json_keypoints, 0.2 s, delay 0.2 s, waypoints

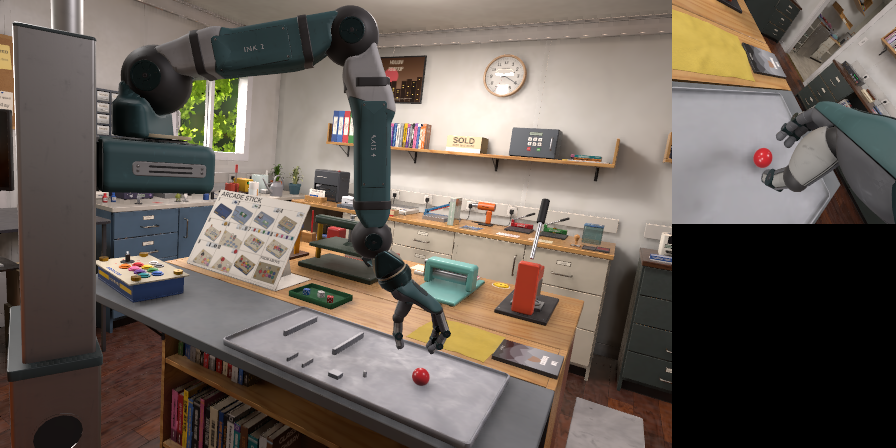R 494 -269 89, -1 1 -100, 83 -56 -1, 46, tips 15 16 124, 24 77 126, 6 77 125. Base. Camera -138 -836 452, 58 80 -16, 82 -57 9
{"arm": {"points": [495.0, -270.1, 209.1, 467.1, -251.0, 89.4, 521.7, -287.4, 88.8], "thumb": [15.3, 16.5, 124.4], "index": [24.3, 77.3, 125.5], "middle": [6.4, 76.9, 125.0]}, "base": [0.0, 0.0, 0.000]}

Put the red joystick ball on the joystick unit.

{"arm": {"points": [498.5, -289.3, 183.6, 471.1, -269.7, 63.8, 524.9, -307.6, 63.4], "thumb": [15.4, 16.7, 124.0], "index": [24.4, 77.4, 125.5], "middle": [6.4, 76.5, 124.7]}, "base": [0.1, 0.0, 0.000]}
